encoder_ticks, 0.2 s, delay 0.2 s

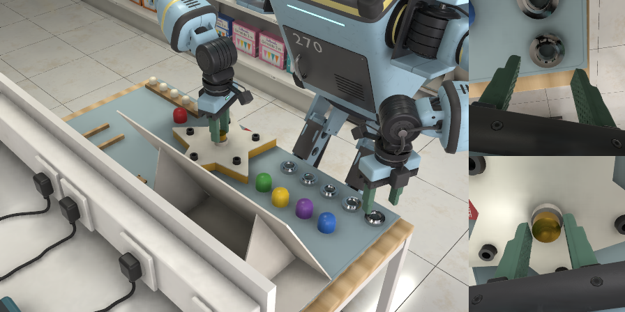R joints 133 20 -115 110 -80 67 -23, 429 -57 68, 0 1 -100, 96 29 0, 34. L joints 128 79 -110 131 86 -82 119, 364 356 64, 1 1 -100, -93 38 0, 54. Torso joints 415. Base. Camera 1117 694 809, -55 -56 -62, -71 71 -1
3560,2276,742,3298,1137,2808,1790,34,3499,2952,797,3540,3022,1110,3406,54,415,0,0,2048

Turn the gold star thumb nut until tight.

3536,2286,771,3298,1121,2835,1163,34,3502,2953,799,3540,3024,1108,3405,54,414,0,0,2048
